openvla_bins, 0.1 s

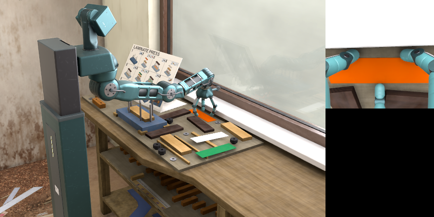R 226 20 2367, 1 93 37, 0 37 -93, 75, tips 0 -46 153, 40 23 153, -40 23 153. Base. Camera 926, 0 -93 -37

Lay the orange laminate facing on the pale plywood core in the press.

128 128 128 128 128 128 131 128 128 128 128 128 128 128 128 128 128 128 128
